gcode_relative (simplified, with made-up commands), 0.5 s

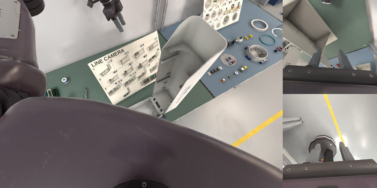R 108 -540 1054, 0 0 -100, -87 -50 0, 50. L 633 320 1153, 7 -33 -94, 98 21 0, 44. Base. Head 20 66. Camera 110 20 1600, 38 14 -91, 34 -94 0

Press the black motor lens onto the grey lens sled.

T1 G91 G1 X0.3 Y-0.1 Z-0.1
T2 G91 G1 X-25.2 Y46.3 Z-77.6 A9.3 B1.8 C-1.5 S63.1
